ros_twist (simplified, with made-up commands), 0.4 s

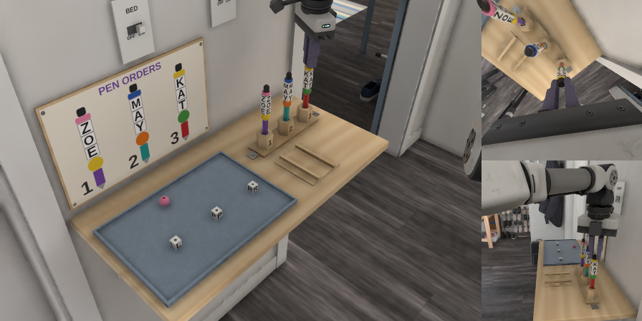R 697 -113 172, 0 0 -100, 87 -50 0, 12. Camera 170 684 670, 52 -56 -65, -73 -68 -1

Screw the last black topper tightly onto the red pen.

twist: {linear: {x: 0.000, y: 0.000, z: 0.000}, angular: {x: 0.00, y: 0.00, z: 0.08}}
gripper: {position: 0.027}
